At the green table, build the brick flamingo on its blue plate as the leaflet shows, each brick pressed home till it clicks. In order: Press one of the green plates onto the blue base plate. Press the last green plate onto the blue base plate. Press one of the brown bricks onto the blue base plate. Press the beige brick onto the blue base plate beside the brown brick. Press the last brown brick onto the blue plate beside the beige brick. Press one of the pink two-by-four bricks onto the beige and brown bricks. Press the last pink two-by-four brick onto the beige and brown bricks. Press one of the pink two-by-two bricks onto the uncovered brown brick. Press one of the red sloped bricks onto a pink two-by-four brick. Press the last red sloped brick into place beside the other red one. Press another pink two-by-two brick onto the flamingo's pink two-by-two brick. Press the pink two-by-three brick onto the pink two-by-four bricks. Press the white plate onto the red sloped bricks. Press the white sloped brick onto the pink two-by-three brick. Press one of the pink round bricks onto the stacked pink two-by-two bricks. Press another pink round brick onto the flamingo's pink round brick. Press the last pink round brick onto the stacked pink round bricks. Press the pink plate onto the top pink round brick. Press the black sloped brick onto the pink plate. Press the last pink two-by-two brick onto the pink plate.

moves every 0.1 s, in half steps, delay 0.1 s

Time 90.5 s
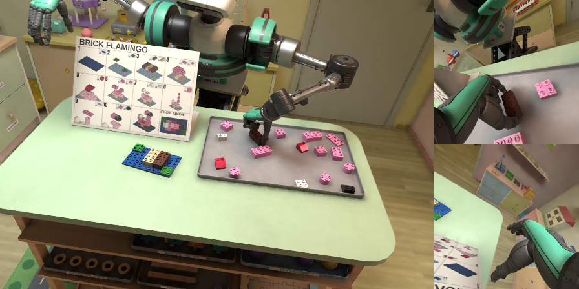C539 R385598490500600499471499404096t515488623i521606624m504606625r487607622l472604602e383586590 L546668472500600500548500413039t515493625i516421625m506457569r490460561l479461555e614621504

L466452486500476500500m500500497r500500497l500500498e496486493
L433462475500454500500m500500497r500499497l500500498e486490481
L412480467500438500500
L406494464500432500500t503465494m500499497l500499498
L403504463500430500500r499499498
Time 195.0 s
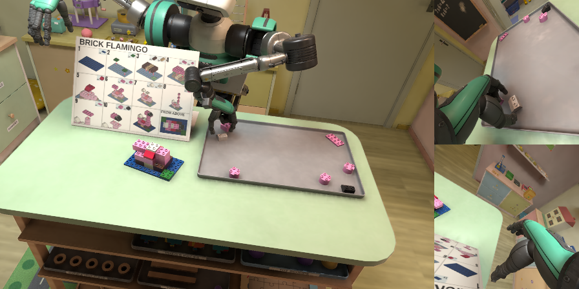C539 R385598491500600499471499404096t515488623i521606624m504606625r487607622l472604602e384586590 L515668472500600500405500469031t515485625i515422626m506456574r490460566l479461560e567597476

L499522498t500496500i500506500
L499512498t500496500i500506500
Lt500496500i500506500
Lt500496500i500506500
Lt500495500i500507500
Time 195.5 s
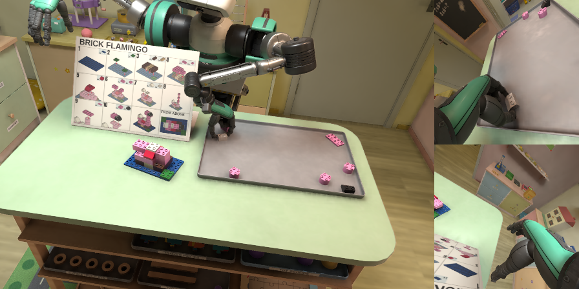C539 R385598490500600499471499404096t515488623i521606624m504606625r487607622l472604602e384586590 L515671472500600500405500469020t515478625i515431626m506456574r490460566l479461560e566598476

Lt500495500i500507500
Lt500499500i500503500
Lt501488497i502513496m500500499r500500499l500500499
Lt502476492i504524490m500500497r500500497l500500497
L501504497t503467488i505531486l501500497
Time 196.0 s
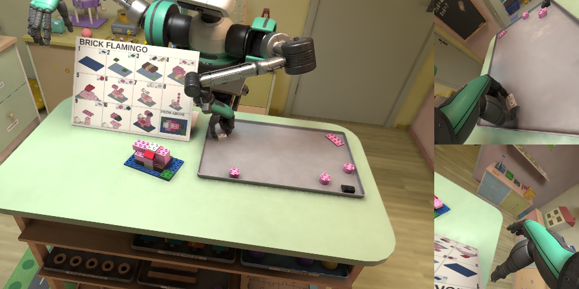C539 R385598490500600499471499404096t515488623i521606624m504606625r487607622l472604602e384586590 L515671472500600500405500469016t515476624i516435625m506456573r490460565l478461558e566598476

Lt503467488m500500497r500500497
L499500498m500500497r500500497l501499498
L499478498i504531486m500500497r500500497l501500498
L500452493500496500500t505467488m500500497r500500497l500500498e507472512
L504440472500474500500m500500497r500500497l500500498e512474512
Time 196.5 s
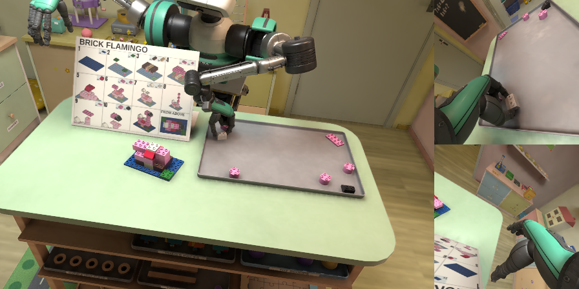C539 R385598490500600499471499404096t515488623i521606624m504606625r487607622l472604602e384586590 L515666471500600500405500468015t514476624i515436625m506456568r490460560l479461555e567596477

L507442449502450499500e511480510
L509454434502434499500i506530487m500500497r500499498l500499498
L509468429500428500500
L509478429499426498500e502504499
L507482430499428498500m500499498r499499498l500499499e496504498
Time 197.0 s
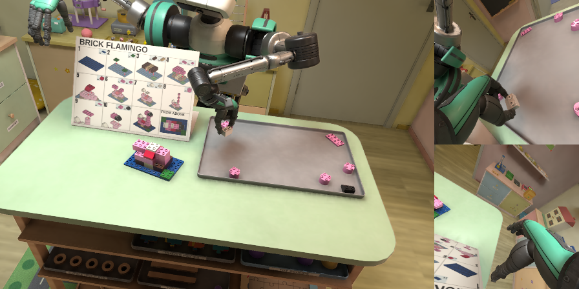C539 R385598490500600499471499404096t515488623i521606624m504606625r487607622l472604602e384586590 L517654458500600500431500427015t515476624i515436625m506456564r490459558l479460552e568595478

L505486431500428500500e493504497
L504490432500428500500e495508496
L504488432497428499500r500498499e495508496
L503490435497428499500e495508496
L499490437500428500500e495508499
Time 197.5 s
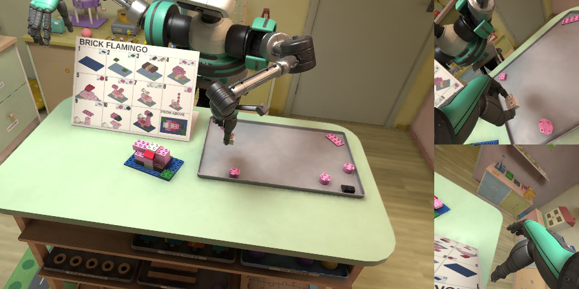C539 R385599490500600499471499404096t515488623i521606624m504606625r487607622l472604602e384586590 L518650439500600500496500400016t515476624i515436625m506455563r490457556l478459551e565598476

L498488438500428500500e493506497
L495490442497428499500
L494492443497428499500
L491488442498428501500
L490490445500428500500e516516500
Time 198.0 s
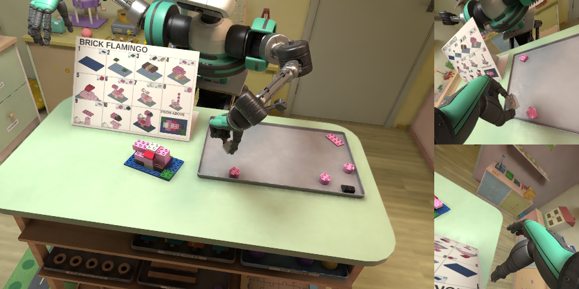C539 R385598490500600499471499404096t515488623i521606624m504606625r487607622l472604602e384586590 L517646425500600500558500418016t515476624i515436625m506455563r490457556l478459551e563601475

L486490450499428498500e525510503
L484488451497426499500e535504504
L479488454497426499500
L477488458497428499500
L471488464497428499500
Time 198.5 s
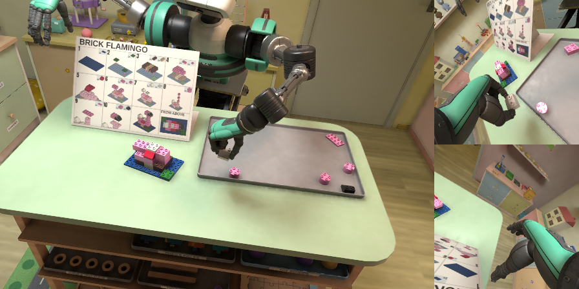C539 R385598490500600499471499404096t515488623i521606624m504606625r487607622l472604602e384586590 L513642413501600501596500470016t515476624i515436625m506455563r490457556l478459551e569603475

L467488469497428499500
L461488474497426499500e535466519
L455488480497426499500e526456524
L447486490497428499500e513450522
L437492501497428499500e498446520
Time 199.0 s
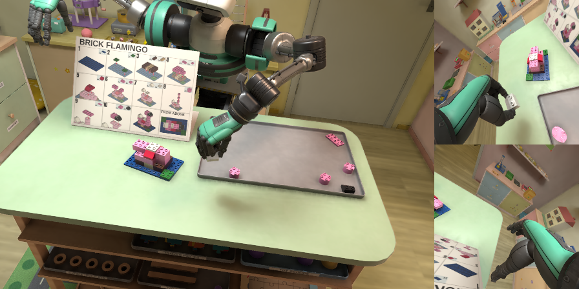C539 R385598491500600499471499404096t515488623i521606624m504606625r487607622l472604602e384586590 L503638407500600501594499535016t515476624i515436625m506455563r490457556l478459551e574595479

L421494513497428499500e484438524
L409498527497428499500e464442517
L397508546499434498500e446452512
L387514561500442500500e431458509
L386524571498454501500e427470507
